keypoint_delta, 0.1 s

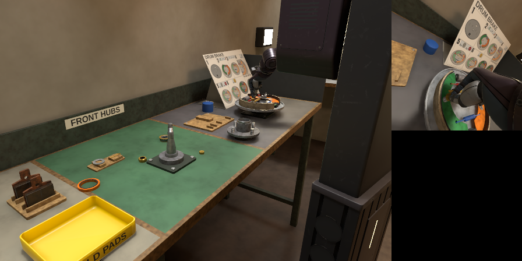R 265 307 1240, 0 100 0, -32 0 95, 0, tips 13 34 104, 14 43 105, 5 37 58, -8 34 52, -18 33 47. Base. Camera 412, 0 36 93, 100 0 0

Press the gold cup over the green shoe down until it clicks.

R500504500500499496498499504t501505498i501495498m500500499r500501499l500500500 B500500500
